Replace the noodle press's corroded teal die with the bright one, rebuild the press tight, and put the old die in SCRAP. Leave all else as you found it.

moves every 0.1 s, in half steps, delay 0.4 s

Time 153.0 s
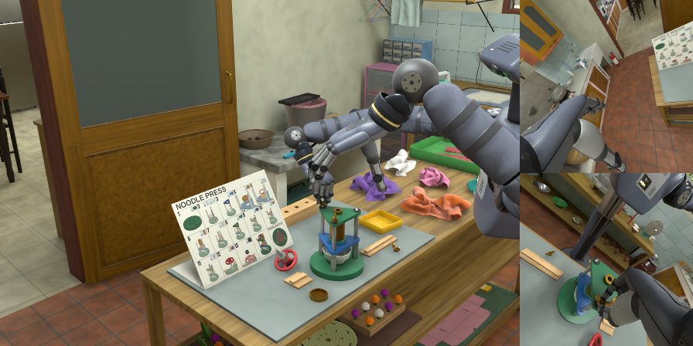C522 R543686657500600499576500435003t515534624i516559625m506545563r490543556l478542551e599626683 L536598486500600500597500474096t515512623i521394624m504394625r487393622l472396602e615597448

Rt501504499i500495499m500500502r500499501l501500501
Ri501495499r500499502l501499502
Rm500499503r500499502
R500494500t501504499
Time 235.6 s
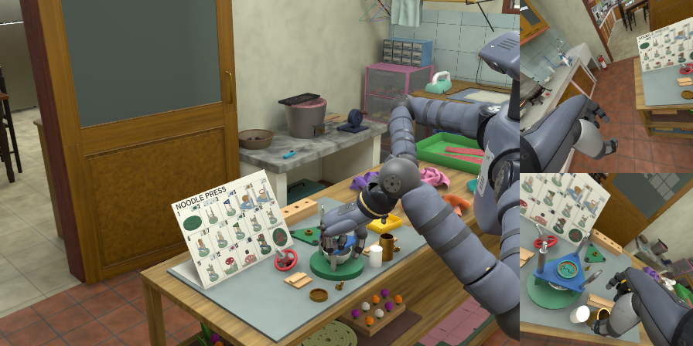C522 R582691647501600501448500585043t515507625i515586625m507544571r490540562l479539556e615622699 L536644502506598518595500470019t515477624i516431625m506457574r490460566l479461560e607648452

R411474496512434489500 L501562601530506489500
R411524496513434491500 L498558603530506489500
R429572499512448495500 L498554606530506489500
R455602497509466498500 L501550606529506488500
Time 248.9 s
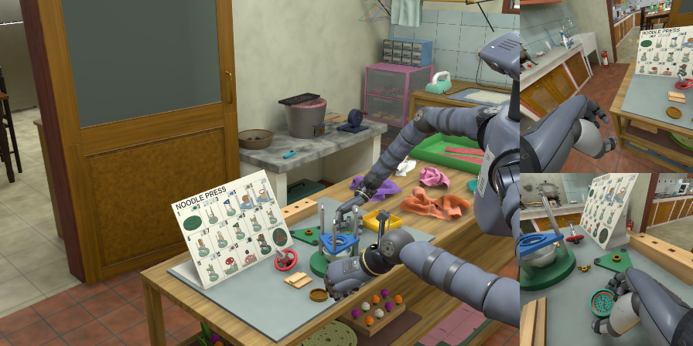C522 R571736699498579439400500503039t515509624i515583626m506544574r490540566l479539560e638637710 L541684530504591542600500491015t515474624i515432625m507457574r490460566l478461559e618645448

Rt499504500
Rt499504500
Rt499504500
hold
Rt499501500i500498500
Rt500508499i501491499m500500499r500500499l500500499
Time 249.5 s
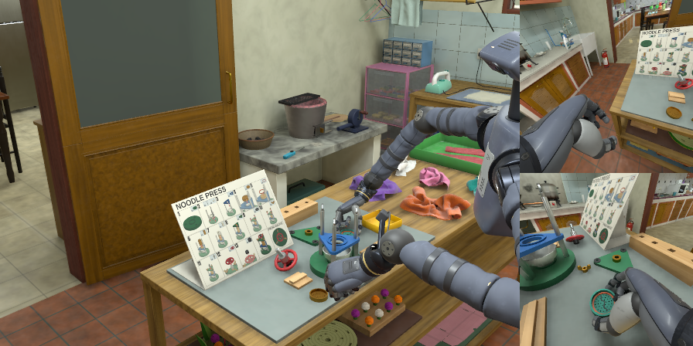C522 R571736699498579439400500503035t516513625i515582626m506544574r490540566l479539560e638637710 L541684530504591542600500491015t515474624i515432625m507457574r490460566l478461559e618645448

Rt500516498i501484498m500500497r500500497l500500497
Rt500519497i501482498l501500497
R499498496508500501500t500519497m500500497r500500497e514492506
R499492490531500499500t500521496i502481497m500500497r500500497l501501497e537468518
R500484484552500499500m500500497e543448521
R497480481560500498500m500500497r500500497l500500498e529446514
R498480480560500498500m500500497r500500497l500500498
R497484479558500499500
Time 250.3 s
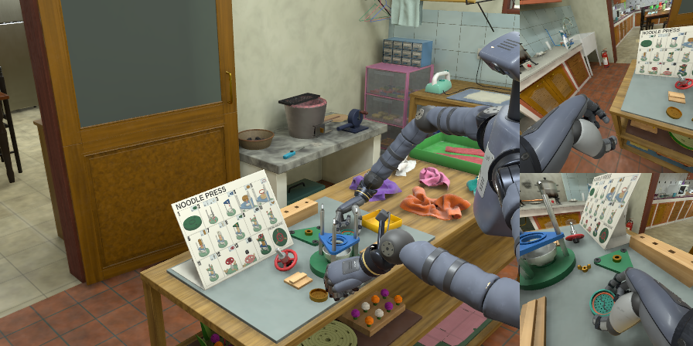C522 R571736699498582443400500503032t516515624i515579625m506544571r491540562l480539557e639637710 L541684530504591542600500491015t515474624i515432625m507457574r490460566l478461559e618645448

R497488479558500499500t502520497i501481497m500500497r499501498l500501498e490488498
R500492479560500498500e492516497
R503496479561500497500m500501497r499501498e483532493
R500496479560500498500r500501499l500501499e474544489
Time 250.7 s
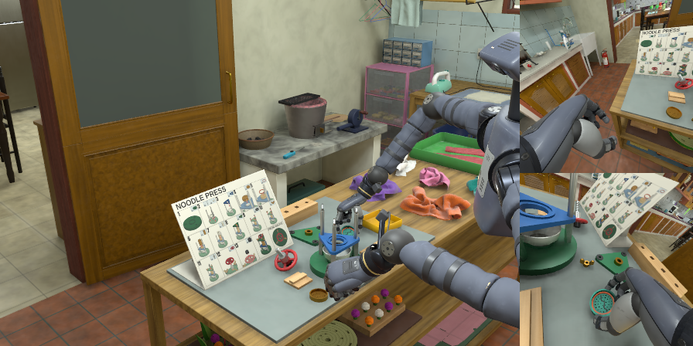C522 R571733696499599484400500503031t515516624i516579625m506544567r491540559l479540553e645626714 L541684530504591542600500491015t515474624i515432625m507457574r490460566l478461559e618645448

R499498477560500498500e464558481
R499502477560500498500e448558471
R500506482550502499500t501520496r500502499e448552469
R499506490527502500500e474536480
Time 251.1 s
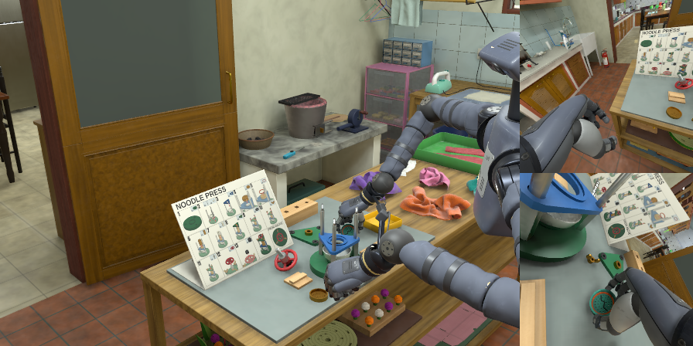C522 R570732693501596529400500502032t516515625i515579625m506545563r490541557l479541552e642628713 L541684530504591542600500491015t515474624i515432625m507457574r490460566l478461559e618645448

R500506497508500501500e496520493
R502504496
R502504493
R501504492
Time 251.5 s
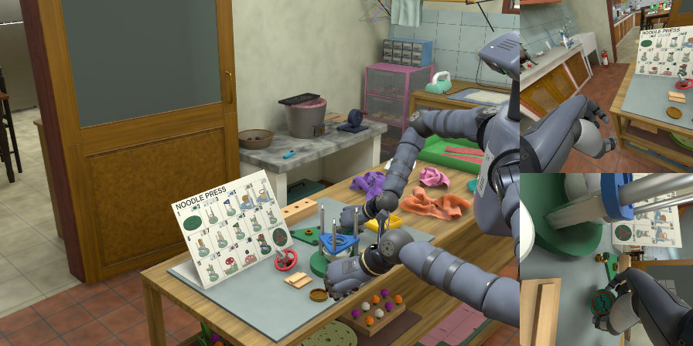C522 R570732689502578563400500503032t516515624i515579625m506545563r490542556l478541551e633639707 L541684530504591542600500491015t515474624i515432625m507457574r490460566l478461559e618645448

R501502492
R501502492
R501502492
R501502489
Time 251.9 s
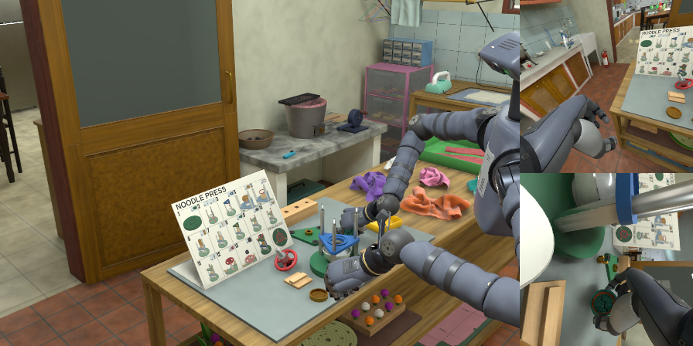C522 R570732688501576564400500503032t516516624i514579625m506545563r490543556l478541551e632642706 L541684530504591542600500491015t515474624i515432625m507457574r490460566l478461559e618645448

R501504489
R501506489
R501506492
hold
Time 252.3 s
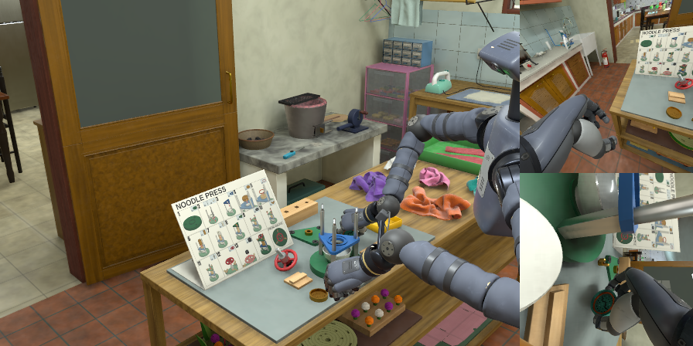C522 R570732686502576564400500503032t515516624i514579625m506545563r490543556l478541551e631643705 L541684530504591542600500491015t515474624i515432625m507457574r490460566l478461559e618645448

R500502500
hold
R501500507
R502496520
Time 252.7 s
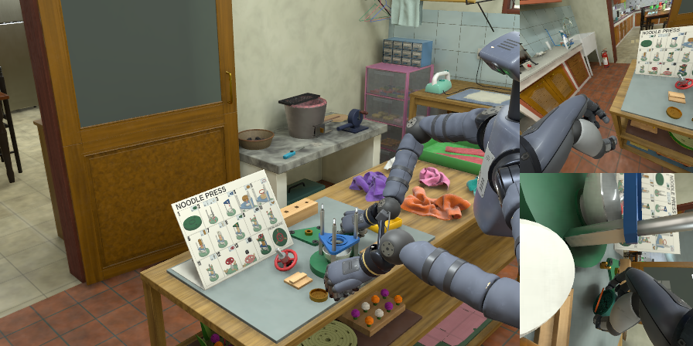C522 R570733684501576564400500503032t515516624i514579625m506545563r490543556l478541551e630644705 L541684530504591542600500491015t515474624i515432625m507457574r490460566l478461559e618645448

R502494533493500501500
R500494543474500501500
R500494545460500500500e562458533
R503496543455500500500e563458529
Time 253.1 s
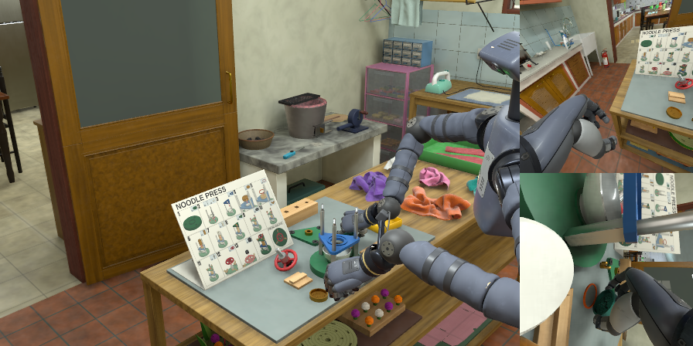C522 R570732685502577564400500503032t515516624i514579625m506545563r490543556l478541551e630644705 L541684530504591542600500491015t515474624i515432625m507457574r490460566l478461559e618645448

R502498538450500501500e564468524
R502502533443500502500e567482518
R502506530438500502500e553488512
R501508528450500501500e524488506
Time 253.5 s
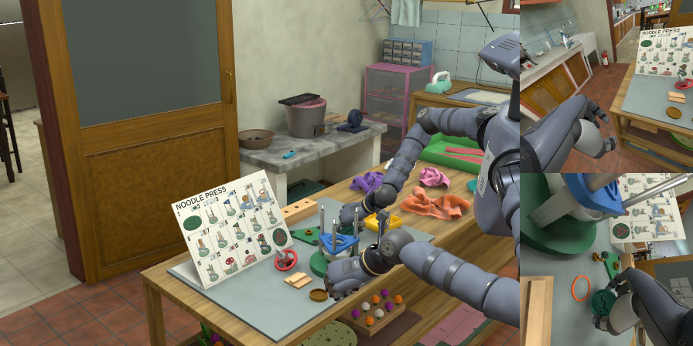C522 R570732693501588547400500503032t516516624i515579625m506545563r490543556l478541551e639638710 L541684530504591542600500491015t515474624i515432625m507457574r490460566l478461559e618645448

R497512524476500503500
R498516515
R498516507
R500510503
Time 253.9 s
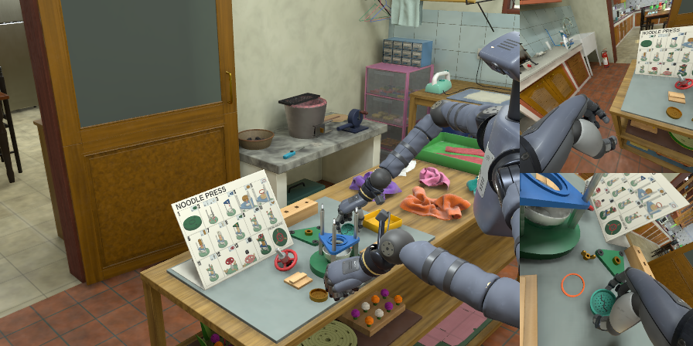C522 R571733698501600506400501503032t516516624i515579625m506545563r490543556l478541551e652633714 L541684530504591542600500491015t515474624i515432625m507457574r490460566l478461559e618645448

Rt499520497
hold
hold
Rt500510499i501490499
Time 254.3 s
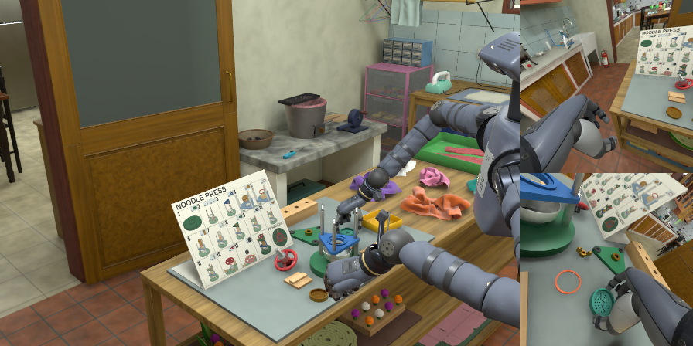C522 R570736701500600500400500502032t516516624i515579625m506545563r490543556l478541551e652633714 L541684530504591542600500491015t515474624i515432625m507457574r490460566l478461559e618645448

Rt501500500i500500501
Rt500499500i500502500
Rt500497500i500502500
Rt500496500i500503500
Rt500491500i500507500m500499503r500499502l500499502
Rt499490500i500508500m500499507r500497503l500499504
Ri500509499m500498507r500498506l500499503
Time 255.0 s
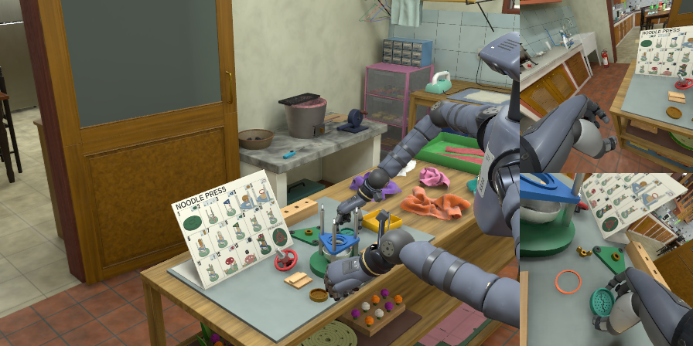C522 R571736701500600500400500503034t516514625i515582626m506545563r490543556l478541551e652634714 L541684530504591542600500491015t515474624i515432625m507457574r490460566l478461559e618645448

Rt500498500i501507499m500500506r500499503l501499505
Rt500501500m500500505r500500502
R499492501t500504500i500496501r500500505l501499504
R500476500t500512500i500487501m501500500r500500503l500500501
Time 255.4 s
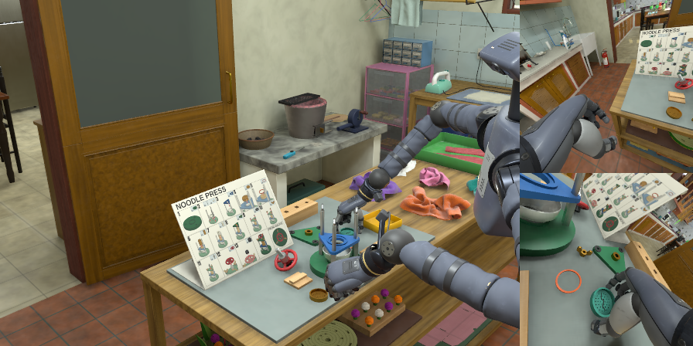C522 R571736701500600500400500503045t515505625i515587626m506544568r490541559l478540554e652634714 L541684530504591542600500491015t515474624i515432625m507457574r490460566l478461559e618645448

R492454499t501518499i501480500m500500497r500501499l500500498
R479432500t501517499i501482499r500500497l501500497
R466414495500502500500t500491500i500508500m500500502r500500502l500500502
R457404488501502499500r500499503l500500502e503466503
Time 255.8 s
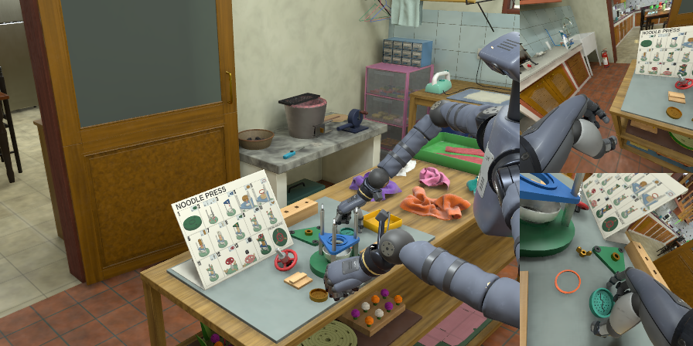C522 R571735701500600500400500502045t515507625i515590626m506543573r490540564l479539559e652633714 L541684530504591542600500491015t515474624i515432625m507457574r490460566l478461559e618645448

R450400477503502500500t499486500i499513500l500500502e496470501
R448402466503502500500r500500501l500500501
R446408454503504500500
R447416443504506499500
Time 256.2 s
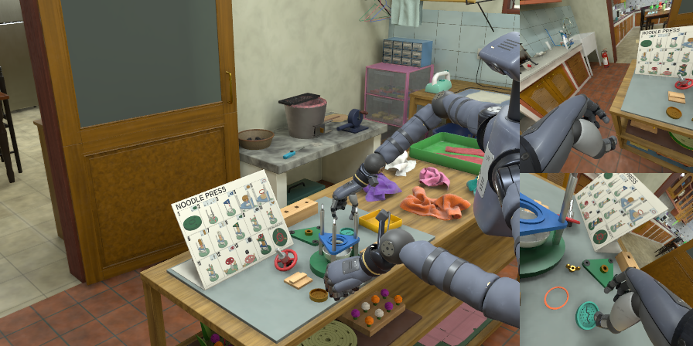C522 R565719700500600500400500504031t516515625i516580626m506543572r490540564l479539558e653626715 L541684530504591542600500491015t515474624i515432625m507457574r490460566l478461559e618645448

R445424432504506499500
R444432422504506499500
R446444412504506499500e417468470
R448456405506508500500
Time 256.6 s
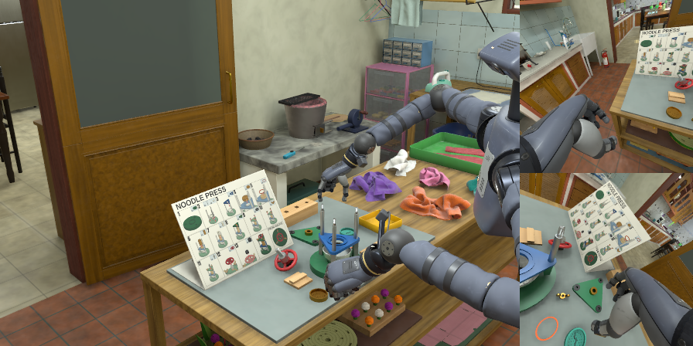C522 R554698692500600503400499506044t515506624i515587626m506543574r490540566l478539560e650620715 L541684530504591542600500491015t515474624i515432625m507457574r490460566l478461559e618645448

R449468401507508499500
R452480395507508499500
R457494391507508499500e403490433
R463506389507508499500e405494424
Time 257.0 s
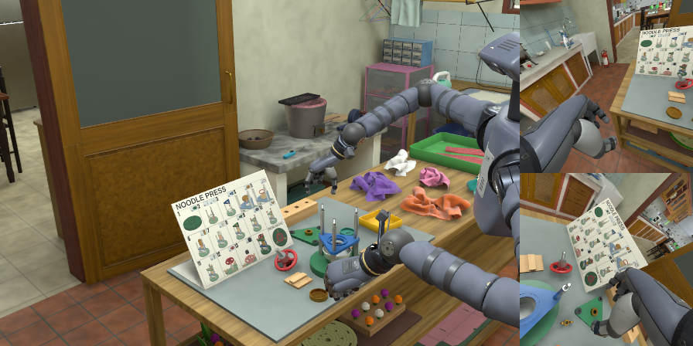C522 R542684674501600506401500511044t515506624i515587626m506543574r490540566l478539560e635614710 L541684530504591542600500491015t515474624i515432625m507457574r490460566l478461559e618645448

R468520389507508499500e413506420
R473532391506508500500e419514412 L500500500
R481546397506508500500
R489558403507508499500
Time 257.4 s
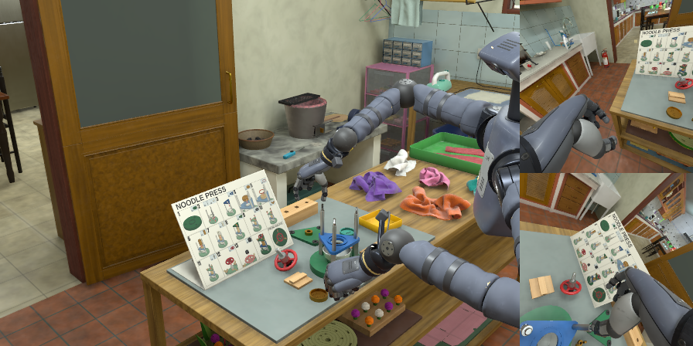C522 R532681651502599512402500517044t515506624i515587626m506543574r490540566l478539560e614610698 L541684530504591542600500491015t515474624i515432625m507457574r490460566l478461559e618645448

R497572409504506499500
R505584418503504500500e462550421
R513590433503504500500
R519594446503504500500
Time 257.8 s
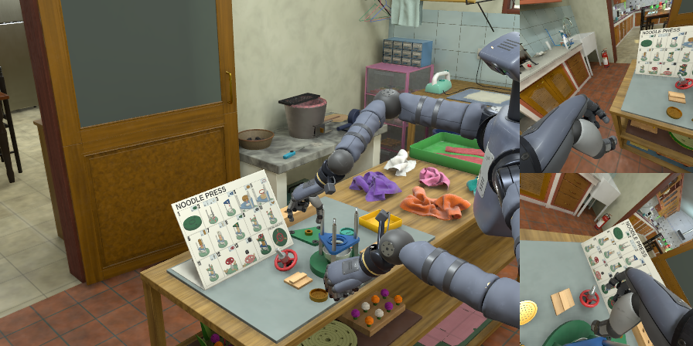C522 R526689627504599516403500524044t515506624i515587626m506543574r490540566l478539560e596613678 L541684530504591542600500491015t515474624i515432625m507457574r490460566l478461559e618645448

R525594459503502500500
R526584472e498552464
R522570483500502500500e500540473
R518552490e504538483
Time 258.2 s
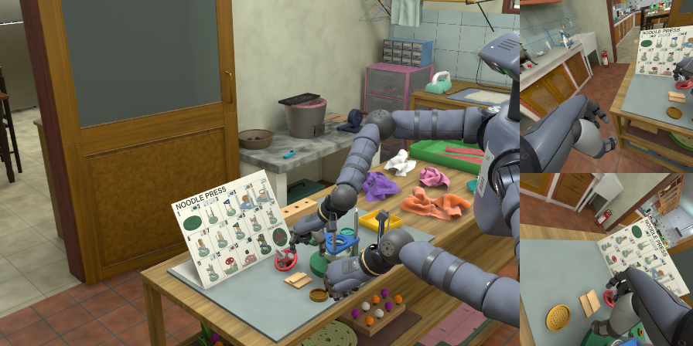C522 R528708610505598519404500527044t515506624i515587626m506543574r490540566l478539560e586625661 L541684530504591542600500491015t515474624i515432625m507457574r490460566l478461559e618645448

R514538495e509538498
R511530498e510536502
R508520501e508526503
R503508500
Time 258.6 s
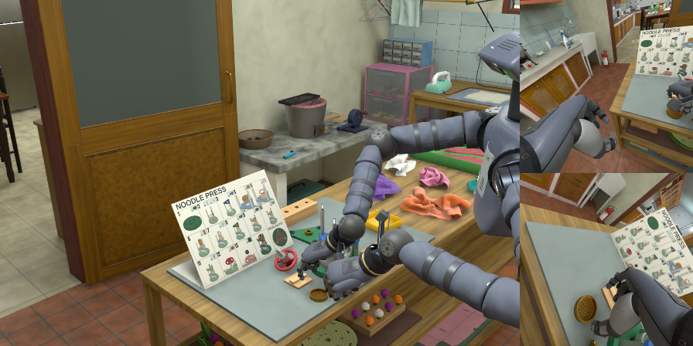C522 R533725604506598520404500529044t515506624i515587626m506543574r490540566l478539560e586637652 L541684530504591542600500491015t515474624i515432625m507457574r490460566l478461559e618645448

hold
hold
hold
hold
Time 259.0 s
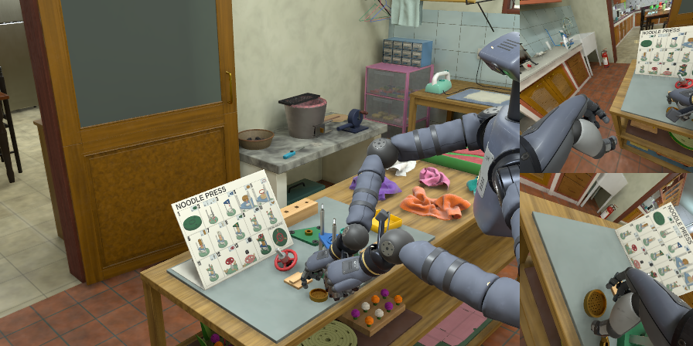C522 R535731604506598520404500529044t515506624i515587626m506543574r490540566l478539560e587645651 L541684530504591542600500491015t515474624i515432625m507457574r490460566l478461559e618645448

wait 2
R500512500501498501500
R500526500501498504500
R501526501
R501516501501500501500
R501508501
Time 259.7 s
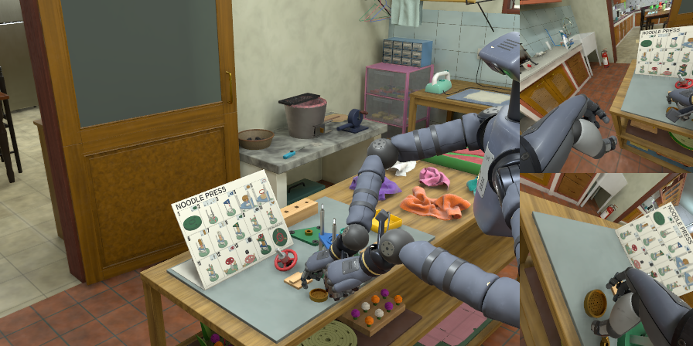C522 R535731604506598520404500529044t515506624i515587626m506543574r490540566l478539560e587645651 L541684530504591542600500491015t515474624i515432625m507457574r490460566l478461559e618645448

hold
R500500500
hold
Rt500505500i500497500
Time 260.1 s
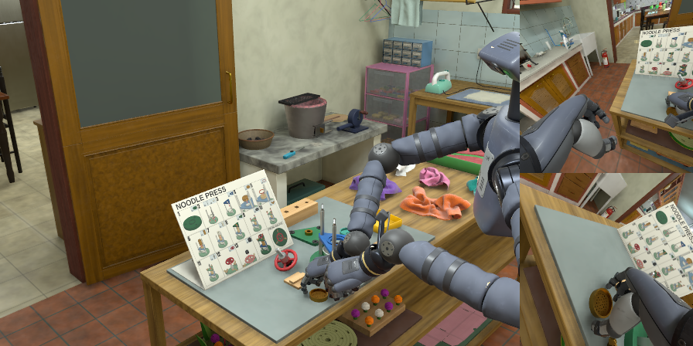C522 R535736604504598521404498528044t515506624i515587626m506543574r490540566l478539560e588648650 L541684530504591542600500491015t515474624i515432625m507457574r490460566l478461559e618645448

Rt500506500i500496500
Ri500496500
Rt500505500i500496500
Rt500504500i500496500
Ri500496500
Rt501504500i500495500
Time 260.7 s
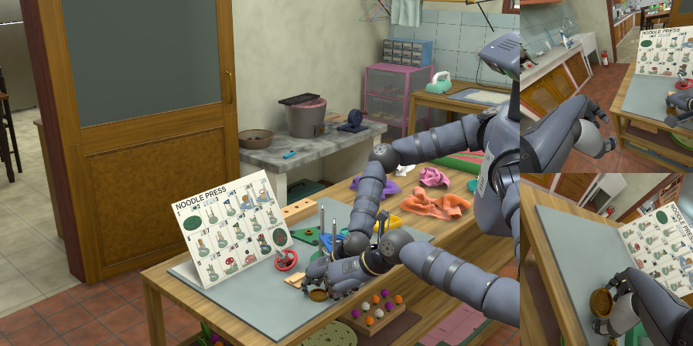C522 R535736604504598521404498528039t515510624i515584626m506543574r490540566l478539560e588648650 L541684530504591542600500491015t515474624i515432625m507457574r490460566l478461559e618645448

Rt501502500i501497500
Rt501510499i501490499m500500498r500500499l500500498
Rt502518498i502483497m500500497r500500497l501500497
R500498500t502521497i502481497m500500497
R500492500t502523496i502480496m500500497r500500497l501501497
R499480501m500500497r500500497
R496462501i501480496m500500497l500500498
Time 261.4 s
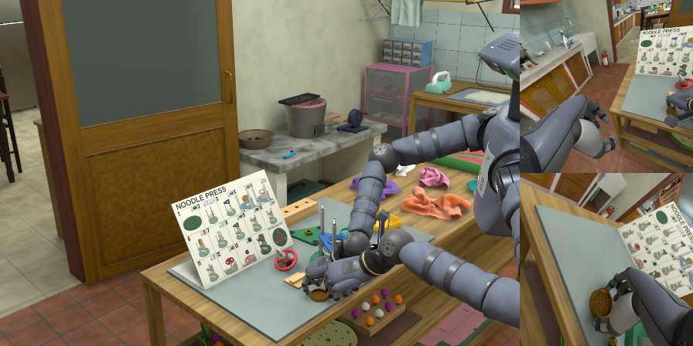C522 R535736604504598521404498528033t515513624i515579626m507544573r490540565l478539559e588648650 L541684530504591542600500491015t515474624i515432625m507457574r490460566l478461559e618645448

R492442499m500500497r499500497l500500498e490460509
R487418503e489444518
R484400509i502479496m500500497r500501497l500501498e493438528
R485392516e495434531
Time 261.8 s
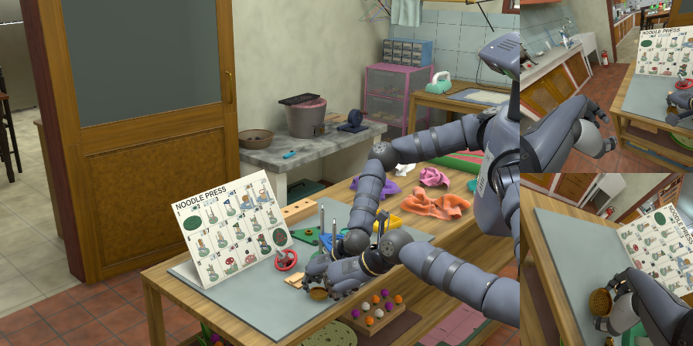C522 R535733604504598521404498528032t515514624i516579625m507544569r491540561l479540555e588647651 L541684530504591542600500491015t515474624i515432625m507457574r490460566l478461559e618645448

R489390526e501430537
R496390541t501521496m500501498r500501499l500501499e511434552
R503396551e518434559
R513408566e530442570
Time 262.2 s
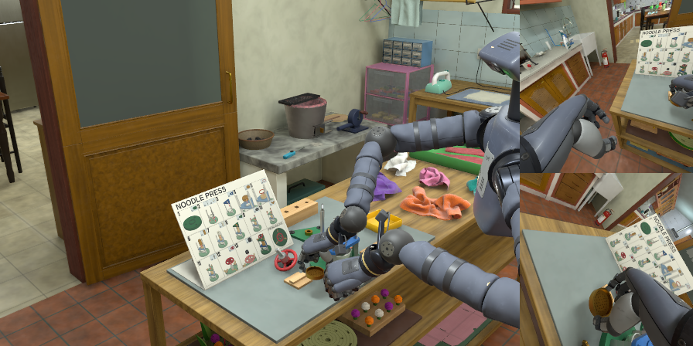C522 R532714605503598521404497528032t515514624i515578625m507544565r490541558l479540553e586637655 L541684530504591542600500491015t515474624i515432625m507457574r490460566l478461559e618645448

R525422579r499501499l500500499e541448576 Le501506501
R537442590e552456582
R550464595
R561490593
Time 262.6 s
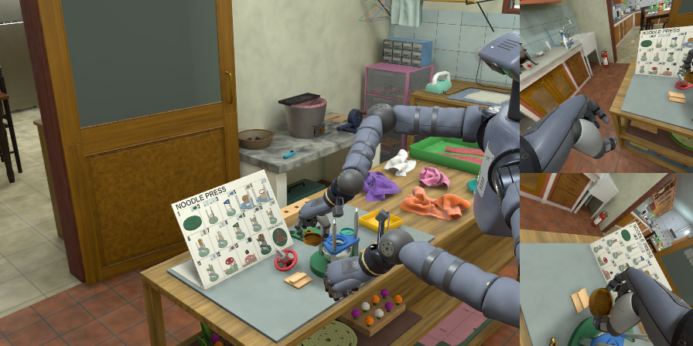C522 R531691615503598521404497528032t515514624i514578625m507545563r490542557l478542552e588622665 L541684530504591542600500491015t515474624i515432625m507457574r490460566l478461559e618645448

R569516583
R565546558t500521496r500501500e552520553
R553570533e528530526
R529582512e505542506
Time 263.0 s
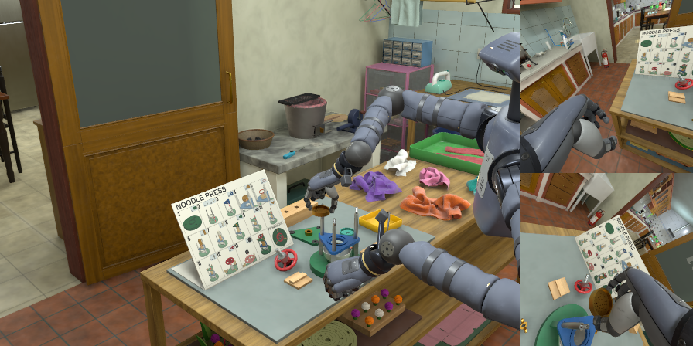C522 R540680635503598521404497528032t515514624i514578625m507545563r490542556l478541551e600612684 L541684530504591542600500491015t515474624i515432625m507457574r490460566l478461559e618646448

R508582501e492544494 Le500496500
R499568499e489534491
R500554500
R501536501
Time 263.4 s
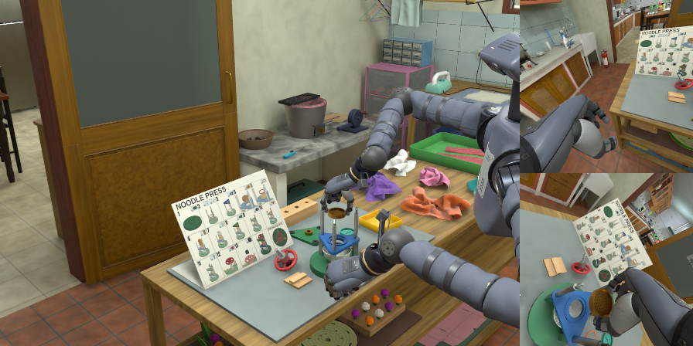C522 R553692646503598521404497528032t514514624i514578625m507545563r490543556l478541551e612617697 L541684531504591542600500491015t515474624i515432625m507457574r490460566l478461559e618646448

R501522501
R500508500
hold
hold
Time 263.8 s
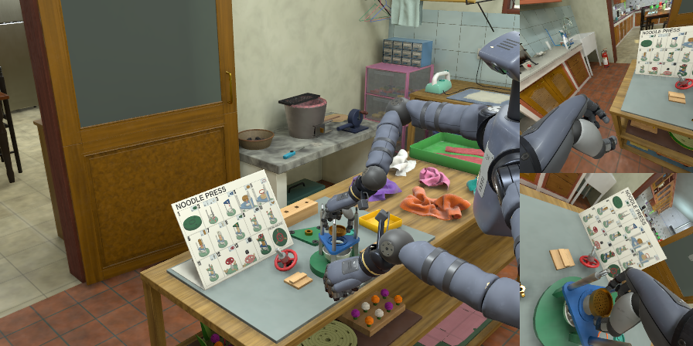C522 R554706646504598521404498528032t514514624i514578625m507545563r490543556l478541551e610625695 L541684530504591542600500491015t515474624i515432625m507457574r490460566l478461559e618645448

hold
hold
hold
R500510500
R500518500497500500500
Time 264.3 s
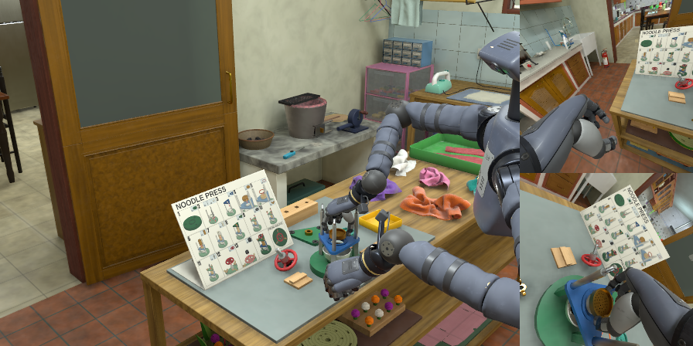C522 R554708646504598521404498528032t514514624i514578625m507545563r490543556l478541551e610627695 L541684530504591542600500491015t515474624i515432625m507457574r490460566l478461559e618645448

R500516500
R499512501
R500510500
R501508499
hold
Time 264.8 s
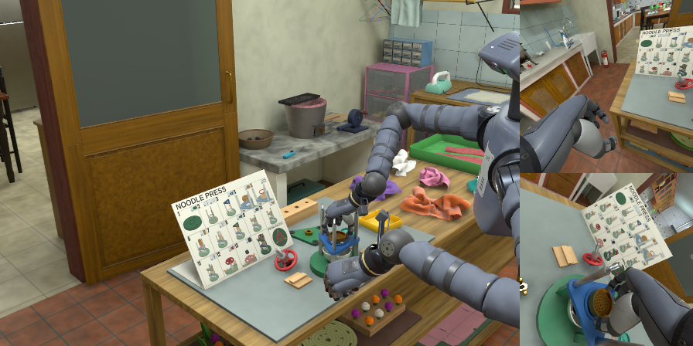C522 R554710646504598520404498528032t514514624i514578625m507545563r490543556l478541551e610628695 L541684530504591542600500491015t515474624i515432625m507457574r490460566l478461559e618645448

hold
hold
R500502500t501511499i502489499
Rt500501500i500500501
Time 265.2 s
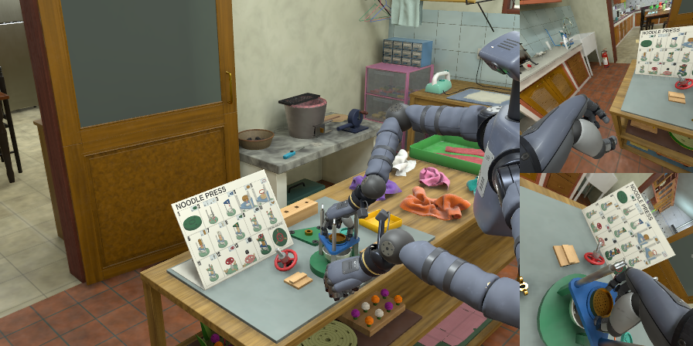C522 R554712646504598520404498528032t513514624i514578625m507545563r490543556l478541551e610630695 L541684530504591542600500491015t515474624i515432625m507457574r490460566l478461559e618645448

Rt500499500i500501500
Rt500497500i500502500
Rt500496500i500503500
Rt501495500i500505500m500499503r500499502l500499501
Rt502495500i500506499m500500506r500500504l501497503
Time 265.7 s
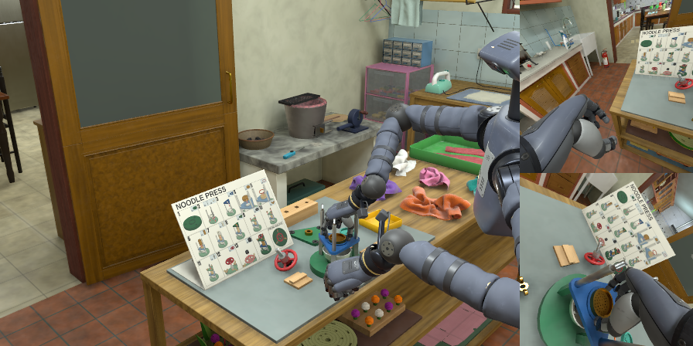C522 R554712646504598520404498528034t513513624i515580626m507545563r490543556l478541551e610630695 L541684530504591542600500491015t515474624i515432625m507457574r490460566l478461559e618645448

Rt502498500m500500506r500499504l501498505
R500490500i500501500m500500506
R500474500m500499505r500497504
R500456500m500499504r500498504l500501503e505472509
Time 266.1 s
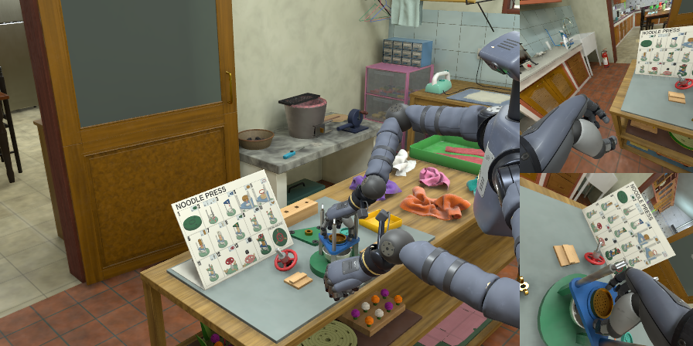C522 R554712646504598520404498528041t513509624i514584626m507544565r490542557l478541551e610630695 L541684530504591542600500491015t515474624i515432625m507457574r490460566l478461559e618645448

R500440500l500500504e505460509
R500430500i501499500r500500502l500500502e507460507
R500426500r500500502l501500501e511458509 Le501498499
R504420504497500500500l501500501e519452515
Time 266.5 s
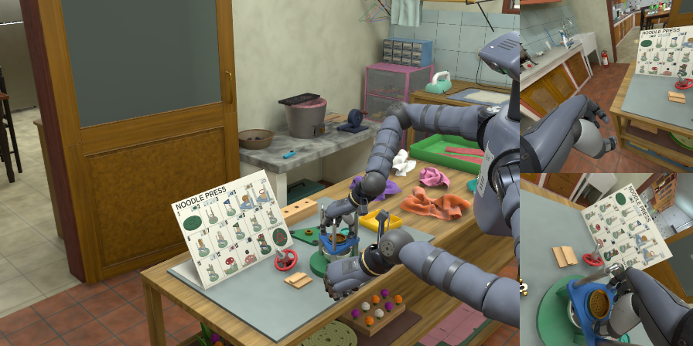C522 R553709646504598520404498528043t515507624i514586625m507543572r490540562l479539556e610629695 L541684530504591542600500491015t515474624i515432625m507457574r490460566l478461559e618645448

R508408512497498500500 Le500502500
R522422534496492501500
R547464571490486501500
R560506594484482500500e651514574
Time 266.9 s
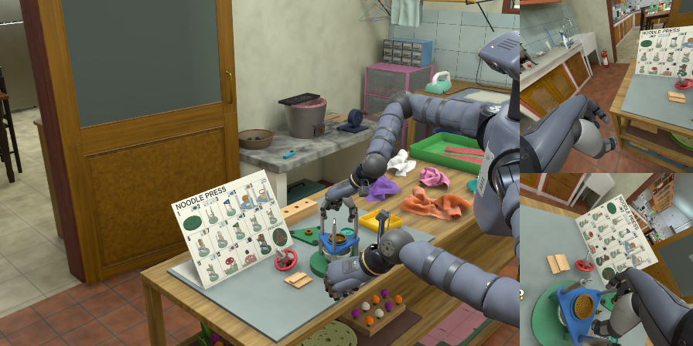C522 R554693646504598519404498528042t515507624i515586625m507543574r490540566l479539559e612620697 L541684530504591542600500491015t515474624i515432625m507457574r490460566l478461559e618645448

R561542596484480500500e648526556
R553566584486482502500
R545586569487484501500
R535598555492488499500
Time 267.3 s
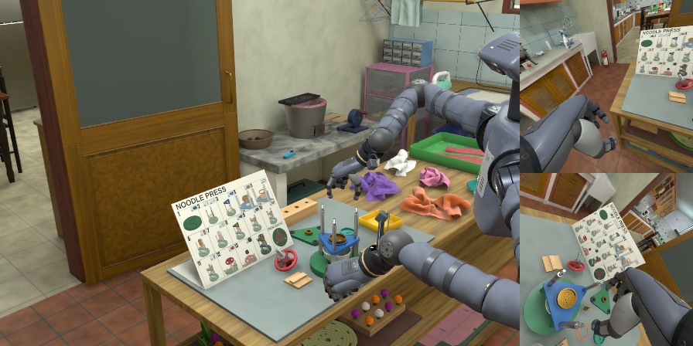C522 R560681657502599514402499521042t515507624i515586625m507543574r490540566l479539560e627613707 L541684530504591542600500491015t515474624i515432625m507457574r490460566l478461559e618645448

R524604543494490500500
R519604531494494500500
R513594521496496501500
R508578512e479522497
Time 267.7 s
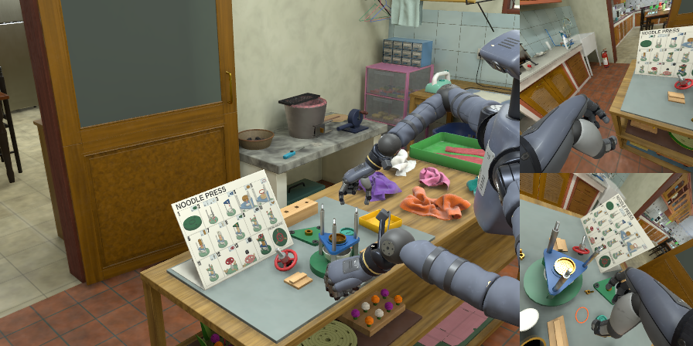C522 R572697674500600504400500508042t515507624i515586625m507543574r490540566l479539560e656620716 L541684530504591542600500491015t515474624i515432625m507457574r490460566l478461559e618645448

R504560504
R499542501500500500500
R500532500
R500520500
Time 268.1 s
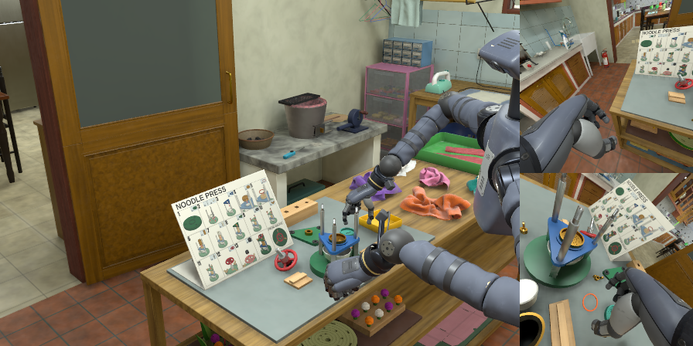C522 R575718680500600500400500503042t515507624i515586625m507543574r490540566l479539560e658626715 L541684530504591542600500491015t515474624i515432625m507457574r490460566l478461559e618645448

hold
R500500500
hold
hold
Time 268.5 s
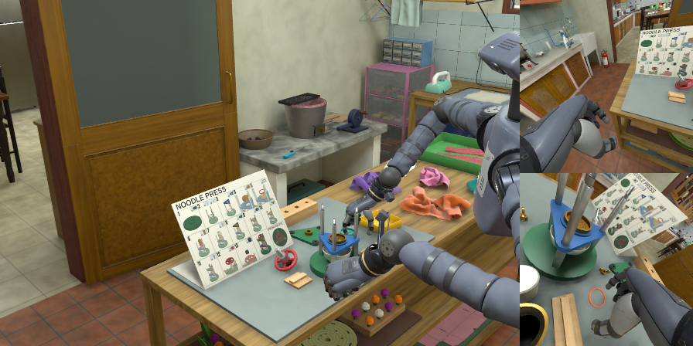C522 R576728680500600500400500503042t515507624i515586625m507543574r490540566l479539560e654630715 L541684530504591542600500491015t515474624i515432625m507457574r490460566l478461559e618645448

Ri500501500
Rt500496501i500506501
Rt500489501i500513500
Rt500484499i500516498
Rt500485498i500513498
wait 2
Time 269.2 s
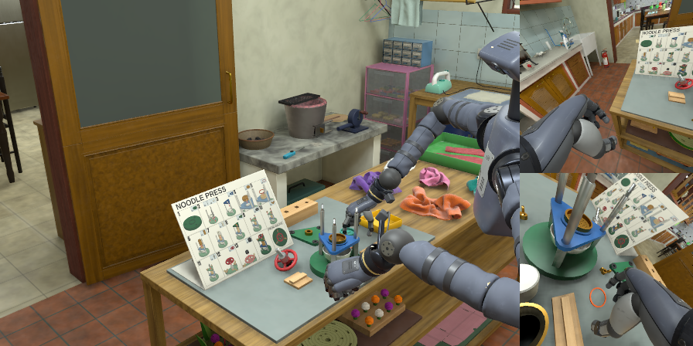C522 R576728680500600500400500503047t515505625i515590626m507543574r490540566l479539560e654631715 L541684530504591542600500491015t515474624i515432625m507457574r490460566l478461559e618645448

hold
hold
Rt500513502i500492502
Rt500516501i500489502
Rt500514499i500486500
